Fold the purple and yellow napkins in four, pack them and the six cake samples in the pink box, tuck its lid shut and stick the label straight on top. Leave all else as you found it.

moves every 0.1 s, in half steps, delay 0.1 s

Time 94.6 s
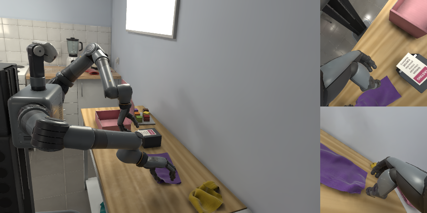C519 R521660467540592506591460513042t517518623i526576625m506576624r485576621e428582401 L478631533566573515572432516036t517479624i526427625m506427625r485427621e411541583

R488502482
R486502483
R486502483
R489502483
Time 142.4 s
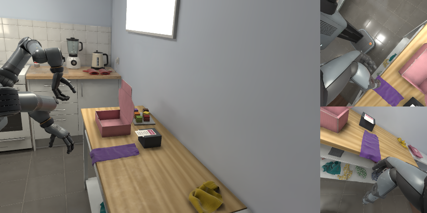C519 R388656507490599507599511497086t517496624i528597625m506600625r483598621e380569424 L387596551570569514568428515034t517479624i526429625m506428625r485428621e307543602

R523496477503534508500t500503500m500499500 L506514491502502496500
R522496478503534508500t500509500i500497500m500496500r500497500 L506514491
R522498478504534509500t500498499i500500499 L504514492501500497500
R524498479503534508500t500500499i500499500m500498500r500497500 L506514494499500496500
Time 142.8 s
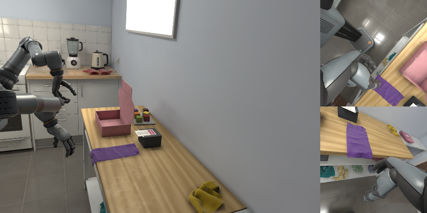C519 R393655503486598513594517471073t517504625i528592625m506596625r483595621e380570421 L388600550572568515567427513034t517479624i526429625m506428625r485428621e308543602

R523496477501534509500t500509500i500494500m500495500e497498495 L506514494499502496500
R522496478501536509500t500500499i500498500r500496500 L506512494
R522496478503536508500t500501500m500499500 L504512492501500497500e504494492
R522498478503534508500t500506500i500496500m500497500r500496500 L506514491499500496500e503494493
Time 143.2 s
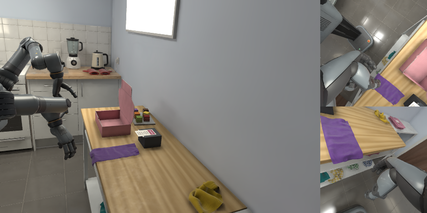C519 R398654498484597518582524447066t517507624i527589625m506591625r483591621e379570420 L390602548574566514565425513034t517479624i526429625m506428625r485428621e310543601

R522498476503534508500t500498500i500501500m500499500 L506514491499502496500
R523498477503534508500t500505500i500497500m500497500r500497500 L506514494501502497500
R522498478504534509500t500496499i500500499 L506514494501500497500
R522496478502534511500t500500499i500499500r500497500 L507514493501500497500i500499500
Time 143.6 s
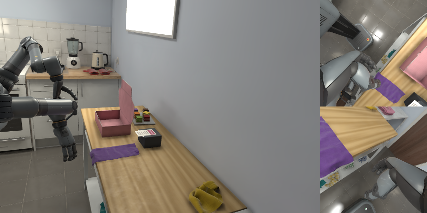C519 R403654493484595525564529429064t517508624i527588625m506589625r484588621e379572417 L391606547576564514563423512034t517479624i526429625m506428625r485428621e311542600

R523496477501534509500t501511499i500493500m500495499 L506514491501502497500
R522498478504534507500t500502500i500497500m500495500r500497500 L506514491499502496500
R517504489511532502500t500504500i500496500m500498500 L506526491501502494500
R510512501518528498500t499497500m500498500r500498500 L509540489502502492500
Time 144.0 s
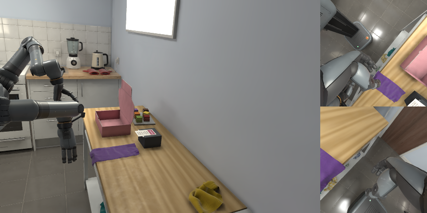C519 R408653489486594532541535416054t517513624i527583625m506585624r484585621e378574415 L393609545578561514560421512034t517479624i526428625m506428625r485428621e313542599

R508514504521528496500 L513548487502502492500e521498488
R508514504521528496500t500499500i500499500m500497500r500498500 L513550487500502493500e523496484
R506514506521526496500t500503500i500498500m500499500 L511548488500502493500
R506514506521526496500t500501500m500498500r500498500 L511548488500502493500
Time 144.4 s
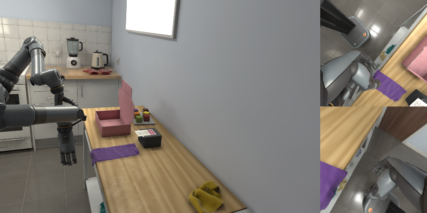C519 R410656490497588548524547415055t517511624i527582625m506583624r484583621e377576411 L396619542581557514556418510034t517479624i526428625m506428625r485428621e317542597

R506514506521526496500t500503500i500498500m500499500r500498500 L511546488502502492500
R508514504521528496500t500507500i500496500m500497500r500498500 L511548488502502492500
R506516506521528496500t500501500i500499500m500500501r500498500 L510548486500502493500
R507516507523526494500t500505500i500496500m500498500r500498500 L511548488500502493500e534506482
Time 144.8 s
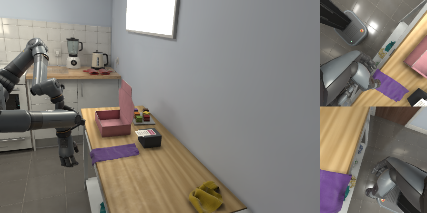C519 R412659492511579560508560420047t517516624i526579625m506581624r484581621e375579406 L399630540585551514551414508034t517479624i526428625m506428625r485428621e324543594

R507516507523526494500t500498500i500500499m500498500 L511546488500502493500e534506479
R504514507521528496500t500500499i500499500m500497500r500498500 L510546486500502493500
R506514506521528496500t500499500e496504493 L510548486502502492500
R507514507521526496500t500501500i500499500m500498500r500497500 L513548487502502492500
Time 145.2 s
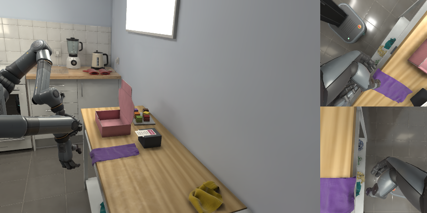C519 R414662494528567568495572431046t517516623i526578625m506579625r485579621e374582403 L401640537588546514546411507034t517479624i526428625m506428625r485428621e333545589

R506516508520526494500t500503500i500498500 L513548487500502493500
R506516508521528496500t500502500i500498500m500497500r500498500 L511548488499502491500
R506514508521528496500t500503500i500498500m500499500 L511548488499502491500
R506516508521526496500t500507499i500496499m500497499r500498500 L511546488500502493500
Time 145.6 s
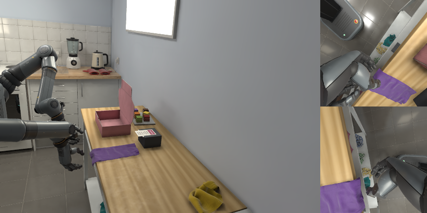C519 R416665496545555570485582445042t517518623i526576625m506576625r485576621e373584402 L405650534591540514540408506034t517479624i526428625m506428625r485428621e342551586

R506516508521526496500t500501500i500499500m500499500 L511546488502502492500
R506516508521528496500t500505500i500497500m500497500r500497500 L513548487502500492500
R507516510521528496500t500499500i500501500m500501500 L513548487500502493500
R507516510521528496500t500504500i500497500m500499500r500498500 L511546488500502493500e531538482
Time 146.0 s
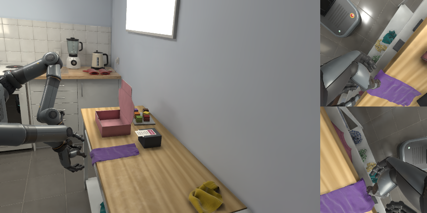C519 R418668498561542567479591463035t517522623i526573624m506574625r485574621e374587402 L408661531593534514534406504034t517479624i526428625m506428625r485428621e351560583

R507514510521528496500t500499500i500499500m500498500 L510546486500502493500
R506514508519524497500t500502500m500498500 L510544486500502493500
R503508505512516497500t500498500m500498500 L507528493
hold
